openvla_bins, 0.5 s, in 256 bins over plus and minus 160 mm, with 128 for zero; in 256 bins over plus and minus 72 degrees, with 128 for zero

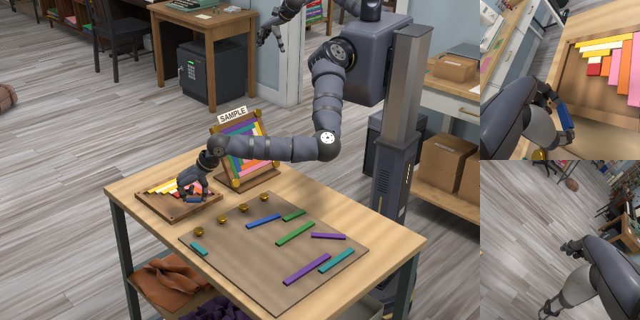R 121 -448 2047, 2 86 51, -76 -32 57, 96, tips 15 -12 123, 21 106 124, 4 106 125, -13 107 122, -28 104 102. L -148 119 1630, 8 86 50, 99 -1 -14, 30, tips 15 -14 124, 15 -75 126, 6 -44 72, -10 -41 64, -21 -39 58. Base. Camera 992, -2 -86 -51

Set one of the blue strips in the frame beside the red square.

128 128 128 128 128 128 255 128 128 128 128 128 128 128 128 128 128 128 128 128 128 128 107 106 171 128 84 98 72 128 128 128 128 128 128 128 128 128 128 128 128 128 128 128 128 128 128
